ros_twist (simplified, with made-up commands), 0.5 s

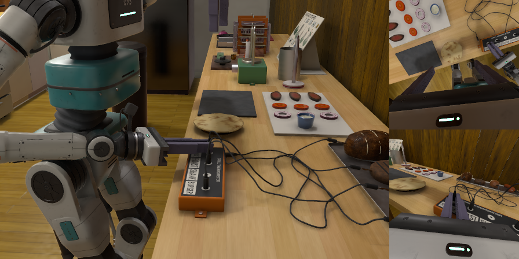R 390 -126 54, 81 57 -16, 57 -82 0, 10. L 367 116 319, 0 0 -100, 0 -100 0, 128. Base. Camera 582 -978 438, -23 90 -36, 97 25 0

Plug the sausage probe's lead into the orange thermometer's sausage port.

right_twist: {linear: {x: 0.000, y: 0.000, z: -0.038}, angular: {x: -0.04, y: 0.06, z: 0.00}}
right_gripper: {position: 0.000}
left_twist: {linear: {x: 0.000, y: 0.000, z: 0.000}, angular: {x: 0.00, y: 0.00, z: 0.00}}
left_gripper: {position: 0.128}
cmd_vel: {linear: {x: 0.000, y: 0.000}, angular: {z: 0.000}}
